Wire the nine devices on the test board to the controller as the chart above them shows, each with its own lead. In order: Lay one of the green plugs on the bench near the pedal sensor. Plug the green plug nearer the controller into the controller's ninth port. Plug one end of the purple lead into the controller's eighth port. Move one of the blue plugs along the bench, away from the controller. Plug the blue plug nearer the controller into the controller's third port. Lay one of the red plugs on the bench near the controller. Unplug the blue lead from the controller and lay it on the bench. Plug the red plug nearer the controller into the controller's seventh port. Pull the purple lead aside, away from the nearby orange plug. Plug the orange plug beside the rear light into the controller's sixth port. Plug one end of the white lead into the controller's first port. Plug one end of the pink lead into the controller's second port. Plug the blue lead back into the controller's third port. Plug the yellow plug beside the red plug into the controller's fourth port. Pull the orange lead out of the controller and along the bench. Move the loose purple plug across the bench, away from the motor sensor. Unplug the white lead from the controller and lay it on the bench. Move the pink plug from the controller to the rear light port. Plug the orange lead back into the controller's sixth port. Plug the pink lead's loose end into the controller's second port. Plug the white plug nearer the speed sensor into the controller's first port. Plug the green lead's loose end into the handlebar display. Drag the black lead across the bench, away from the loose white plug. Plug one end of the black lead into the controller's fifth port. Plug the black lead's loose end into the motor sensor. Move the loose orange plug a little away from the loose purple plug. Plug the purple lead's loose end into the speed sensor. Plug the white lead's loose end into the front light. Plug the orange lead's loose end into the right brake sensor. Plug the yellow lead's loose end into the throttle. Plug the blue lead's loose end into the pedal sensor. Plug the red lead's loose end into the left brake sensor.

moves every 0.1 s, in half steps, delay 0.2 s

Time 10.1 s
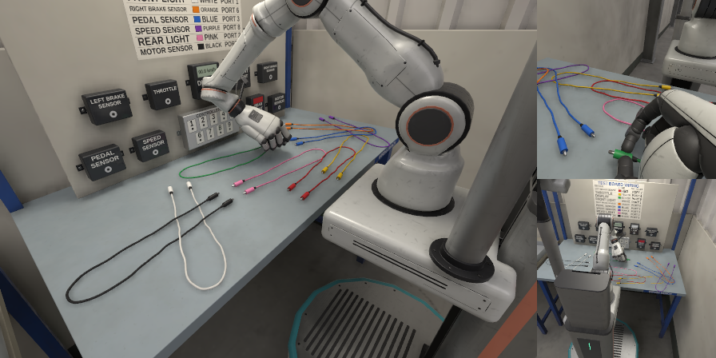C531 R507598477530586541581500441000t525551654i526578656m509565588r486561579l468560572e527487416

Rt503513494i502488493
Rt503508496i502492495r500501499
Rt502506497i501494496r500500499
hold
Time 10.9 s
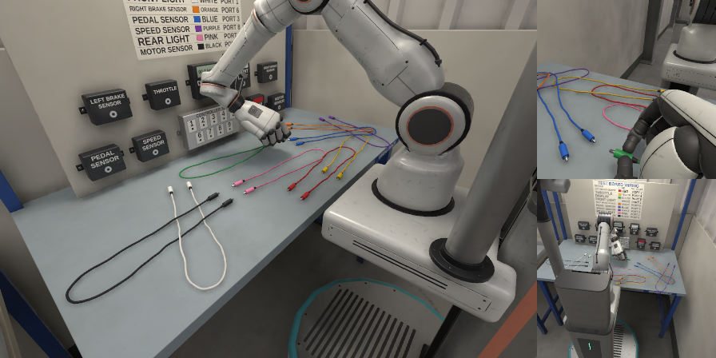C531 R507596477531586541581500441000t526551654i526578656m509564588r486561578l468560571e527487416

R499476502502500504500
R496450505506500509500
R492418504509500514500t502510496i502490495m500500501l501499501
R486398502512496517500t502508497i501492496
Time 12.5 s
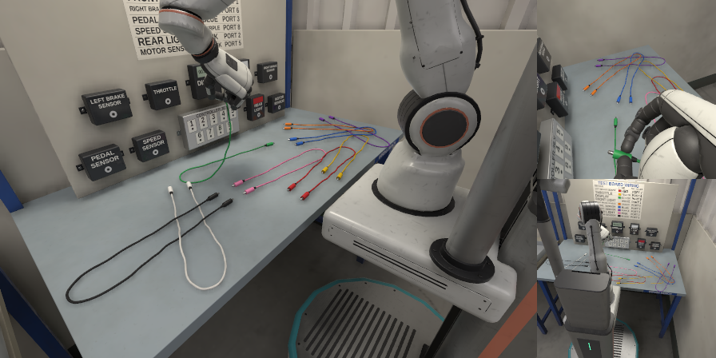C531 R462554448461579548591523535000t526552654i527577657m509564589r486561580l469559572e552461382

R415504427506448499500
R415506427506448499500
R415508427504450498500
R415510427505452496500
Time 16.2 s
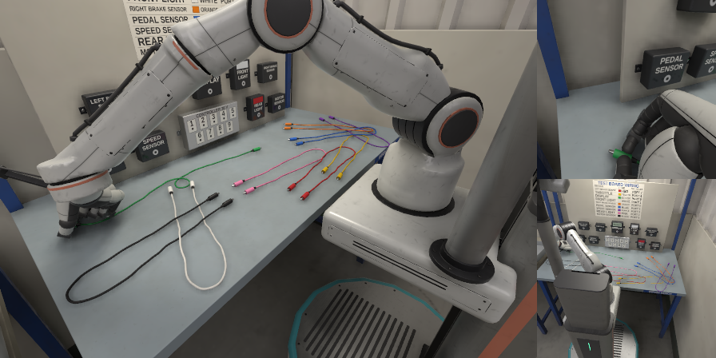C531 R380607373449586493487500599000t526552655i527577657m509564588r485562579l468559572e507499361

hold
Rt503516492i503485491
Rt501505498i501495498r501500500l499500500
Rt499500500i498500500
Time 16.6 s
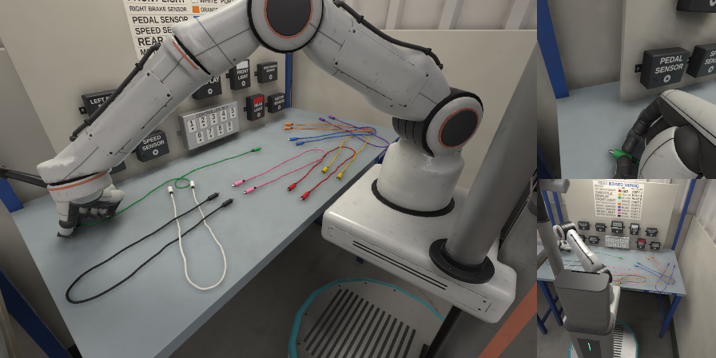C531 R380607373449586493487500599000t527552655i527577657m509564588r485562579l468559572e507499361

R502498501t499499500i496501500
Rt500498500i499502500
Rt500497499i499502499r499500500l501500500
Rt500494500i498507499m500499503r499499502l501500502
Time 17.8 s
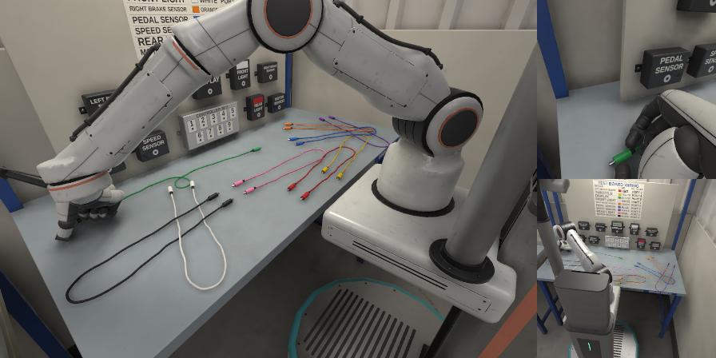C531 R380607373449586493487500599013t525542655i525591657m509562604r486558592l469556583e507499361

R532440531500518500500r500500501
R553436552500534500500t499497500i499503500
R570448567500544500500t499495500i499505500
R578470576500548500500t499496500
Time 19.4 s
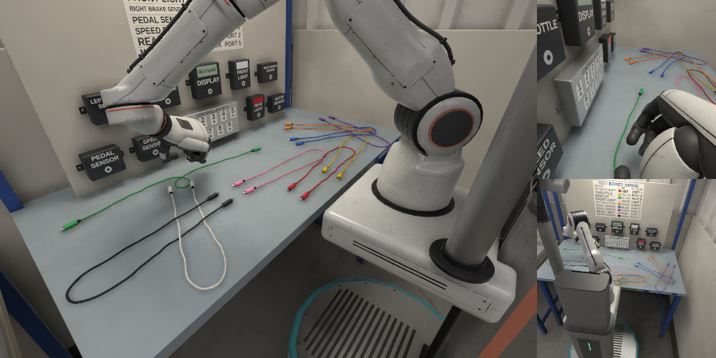C531 R437588432469586541581501558020t524538655i524596657m509562605r486557594l470555584e520481378

R581500582501544498500
R582502584501544498500
R581504585501544498500
R581506585501544498500
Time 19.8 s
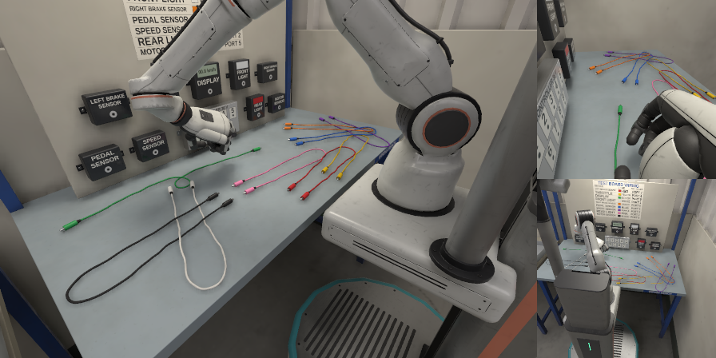C531 R455589451484586549596501529020t524538655i524596657m509562605r486557594l470555584e521481387

R581510585501546498500
R578516580501544498500
R569530571501538498500
R555542556501530498500
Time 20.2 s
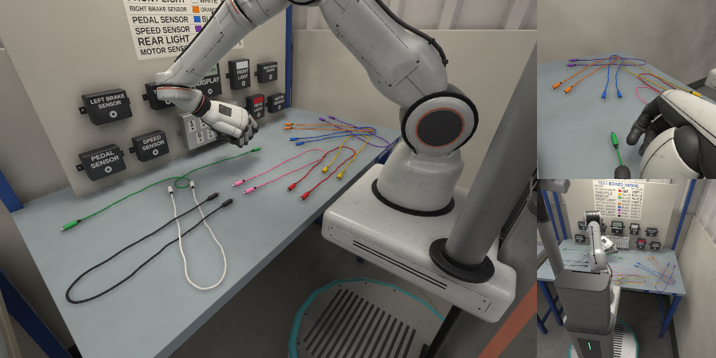C531 R473591469501586551600501496020t524538655i524596657m509562605r486557594l470555584e521483399

R533546532501516498500
R514538511
R503520500502500501500
hold
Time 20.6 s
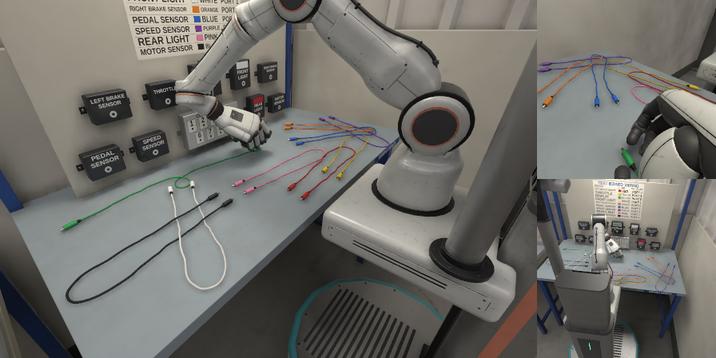C531 R484600479512586550598500478020t524538655i524596657m509562605r486557594l470555584e519490409

hold
hold
R504502498500502500500
R506504495500506500500
R509506494499508502500
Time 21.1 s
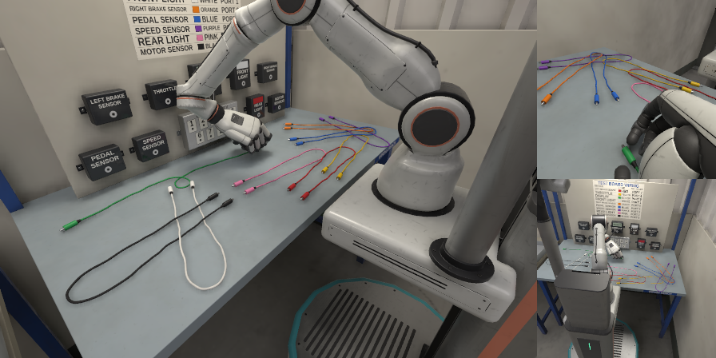C531 R484601479511586551598500478020t524538655i524596657m509562605r486557594l470555584e519492410

R509506494499508502500
R508506496
R506508499500502500500
R506508499
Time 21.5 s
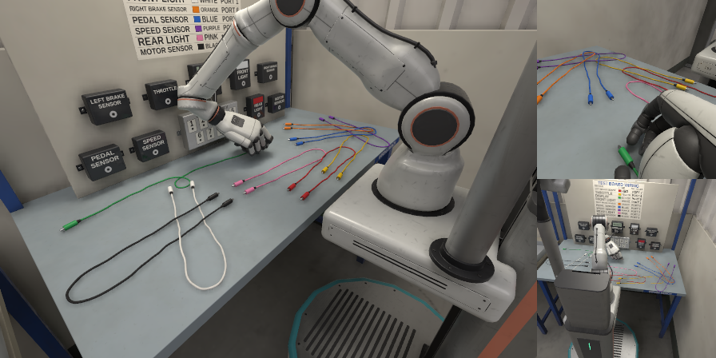C531 R485603478514586549596500473020t524538655i524596657m509562605r486557594l470555584e518493410

R503510500
R503510500
R503510500
R504508498
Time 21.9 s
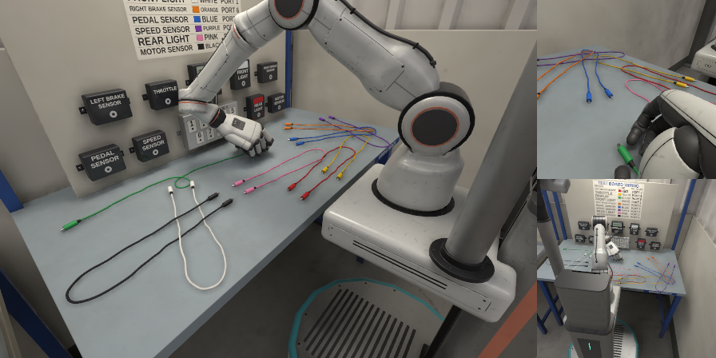C531 R486606478514586549596500472020t524538655i524596657m509562605r486557594l470555584e518494411

R504510498
R503510500
R503498500
hold
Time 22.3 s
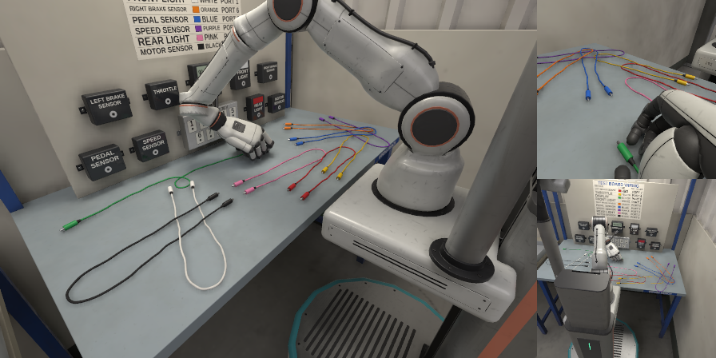C531 R486607478514586550596500472019t524538654i524596656m509562605r486557594l470555584e517494411

R502498501
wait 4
R502500501t500506500i500497500
Rt500508500i500495500
Rt500506500i500495500
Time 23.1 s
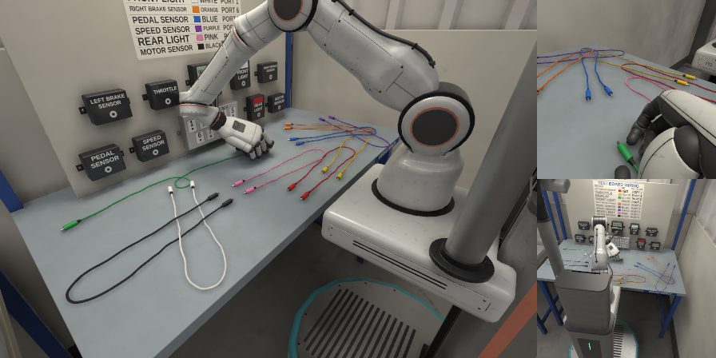C531 R486607478514586549596500472020t524538655i524596657m509562605r486557594l470555584e517494411

Rt500502500i500495500
Ri501495500
Ri501495500
Rt500502500i501495500
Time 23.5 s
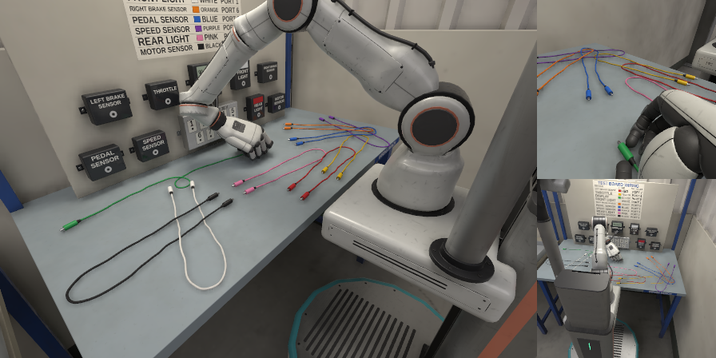C531 R486607478514586549596500472009t524545655i525589657m509562605r486557594l470555584e517495411

Rt500503500i500495500
Rt500504500i500495500
Rt500504500i501495500
Rt500498500i501494500
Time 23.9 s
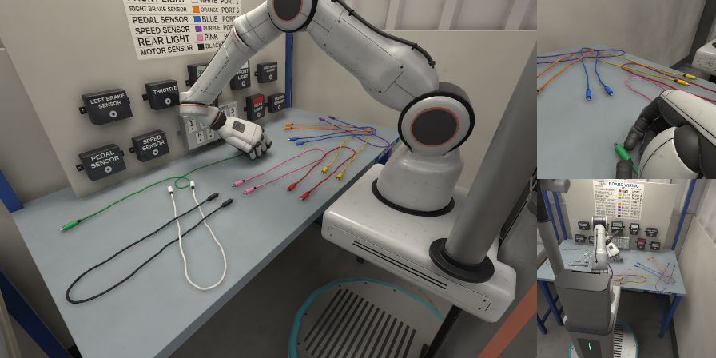C531 R486607478514586549596500472005t525546655i526584657m509562605r486557594l470555584e517495411

Rt500502499i500497498
Rt501510495i501491494m500500497r500501497l500501498
Rt502518492i503487491m500499495r500500496l501500496
Rt501511495i502491495r500500496l501501496
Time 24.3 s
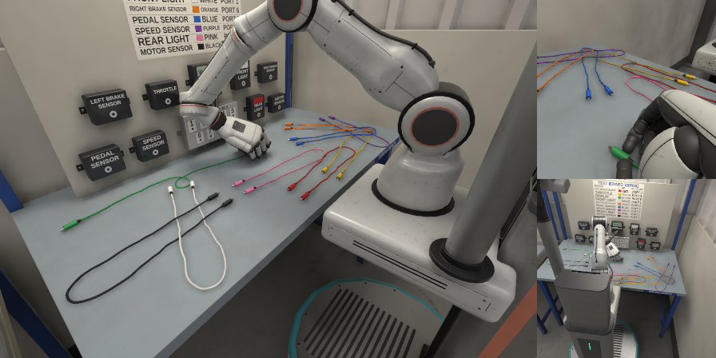C531 R486607478514586549596500472002t525547655i526579657m509562605r486557594l470555584e517495411

Rt501508498i501493497m500500495r500500496l501501496
Rt501507498m500500495r500500496l501501496
Rm500500496r500501496
Rm500500496r500501496l500501497
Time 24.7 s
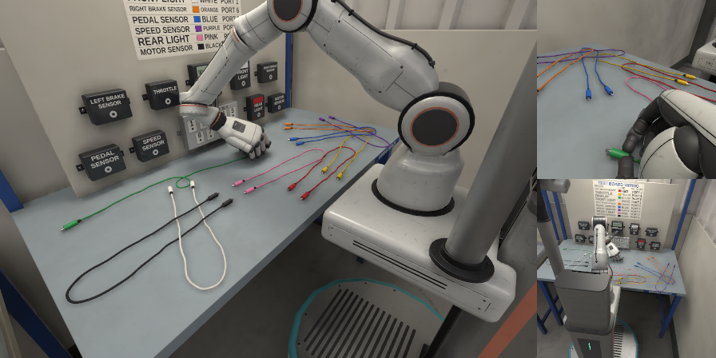C531 R486607478514586549596500472000t524551653i527578656m509561600r486557589l470557579e517495411

R503496500t502507497m500500496r500501496l500501497
R502476501500498500500m500500496r500501496l500501497
R500454503499490502500m500501497l500501497
R498444506495470506500t502508497i502492496m500501497r499502498
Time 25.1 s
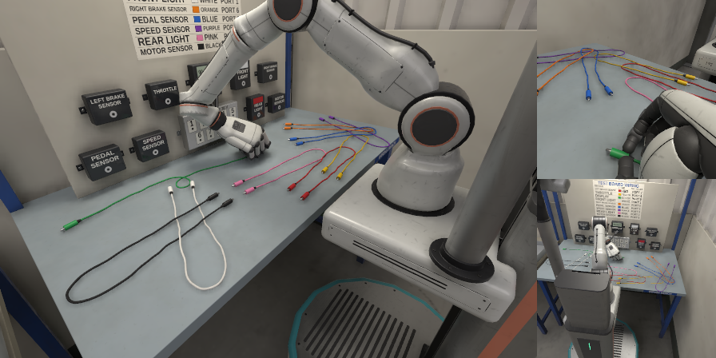C531 R486607478514586549596500472000t524551654i526578656m509561594r486558583l470558575e517494411

R496446512496450509500t502509496i502491495m500502498l500501499
R495458514494440511500t502510496i502490495r499502499
R494470515494438511500t502512494i502488493r500502499
R492480517494440511500t502514493i502486492
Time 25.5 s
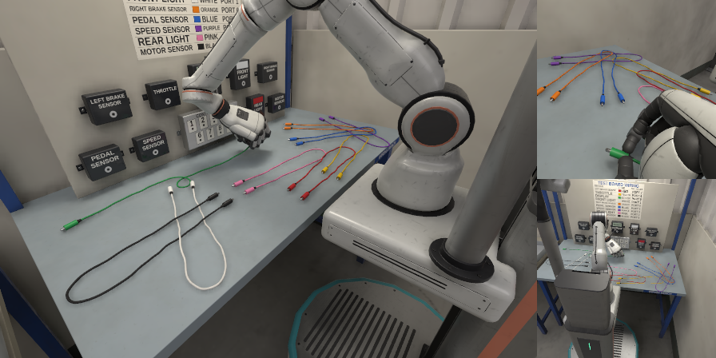C531 R484597480500587549600504493000t525551654i527578656m509563590r486560580l469559572e525483406

R488486519493440512500t503516492i503485491
R487490520493438512500t503518491i504483490
R484496525493438512500
R475504534494446511500t503520490i498481489
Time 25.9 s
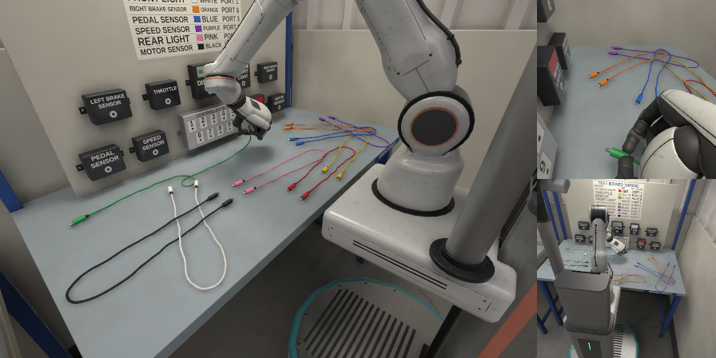C531 R480593483471588538591513539000t525551654i530578656m509564589r486561580l469560572e540470401

R467510538497456510500t504520490i504482489
R467516535498472506500
R473516527
R484508515
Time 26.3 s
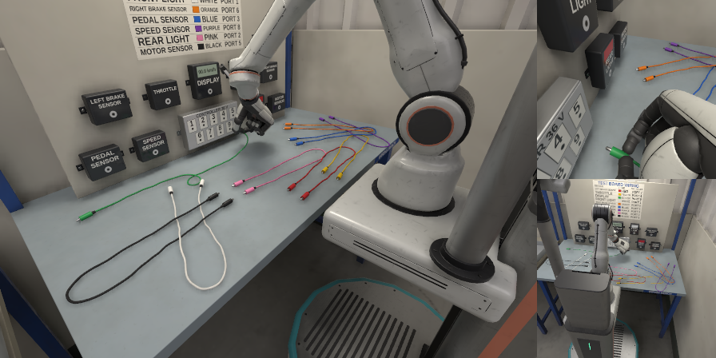C531 R473593489452586518567522571000t524552654i526577657m509564589r486561580l469560572e547467402

hold
Rt504518491i503483490
Rt504513494i503487493m500501498r499501498l500500499
Rt503509496i500491495l500501499
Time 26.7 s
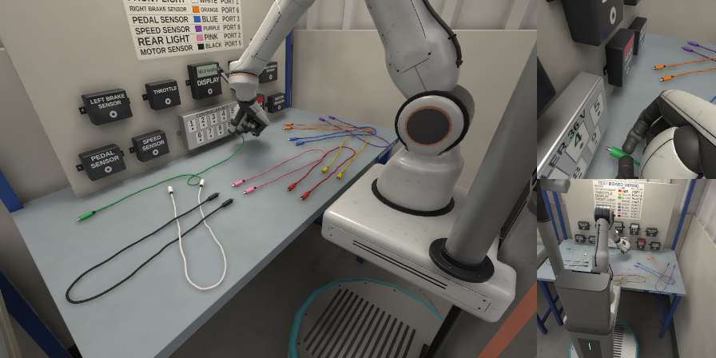C531 R469596493451586516563522574000t524552654i526577657m509564589r486561580l469560572e545469405

Ri499491495
Rm500500501l501500500
Rt503509496i502492496r500500501l501499501
R502498501
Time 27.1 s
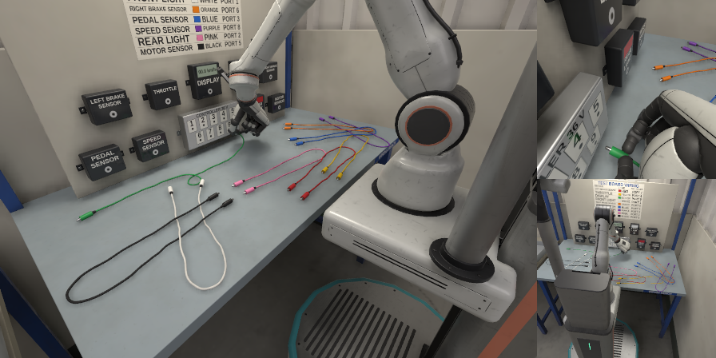C531 R469596493451586516563522574000t525552654i526578657m509565587r485562578l468560571e545469405

hold
R500504507498498499500
R495508514497494498500
R491508518495494496500
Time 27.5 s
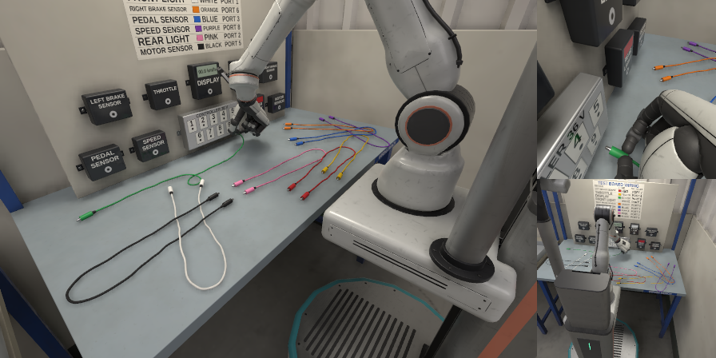C531 R469596493451586516563522574000t525552655i527578657m509565589r485562579l469560572e544470406

R492506517495496496500t503510495i501490495
R494504511497498498500
R495500506t503512494i502489493
R496498505t502509496i501492496
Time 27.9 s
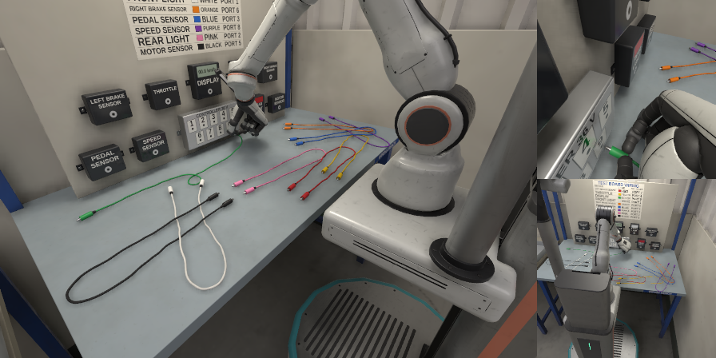C531 R467598496453588511561523576000t525552655i527577657m509565589r485562579l469560572e542472409

R496498505t503510495i502491495
R494496505t503512494i501489494
R494496505t504514493i502487493
Rt505516492i503485492
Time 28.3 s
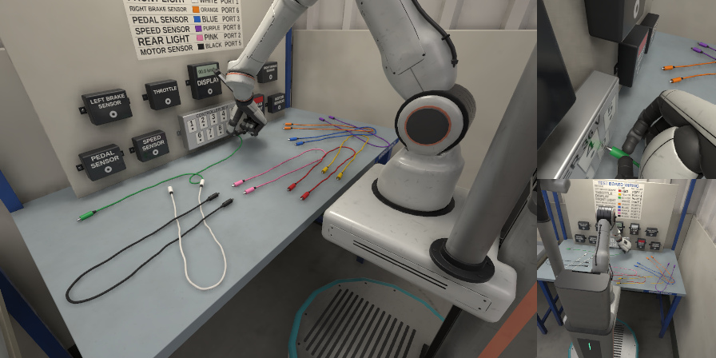C531 R467599497453588511561523576000t524551655i527577657m509565589r485562579l469560572e542473410

Rt505518490i504484490
Rt505520490i503482489
hold
Ri504482489
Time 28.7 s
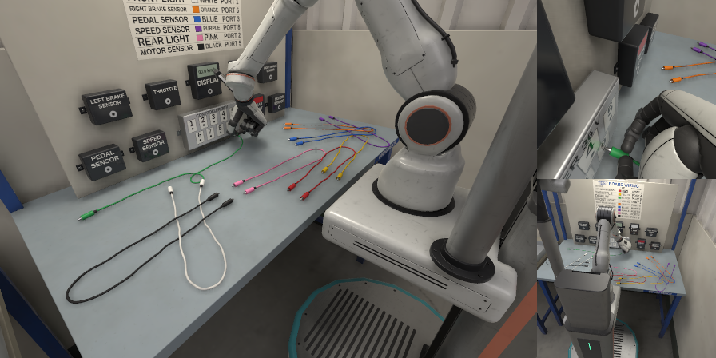C531 R467599497453588511561523575000t524552654i527577657m509565589r485562579l469560572e541473410

hold
R501496498
R506496495
R512496491
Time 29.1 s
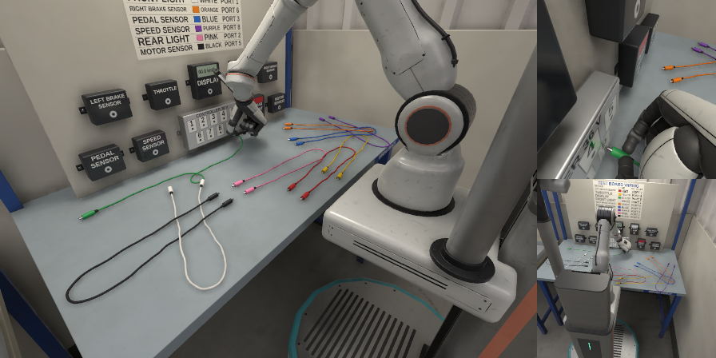C531 R466599497453588511561523576000t524552654i526577657m509565589r485562579l469560572e541473410

R513498490t504517491i503484491
Rt503513494i502488494m500500499r500500498l500500499
Rt503509495i500491495
Rr500500499
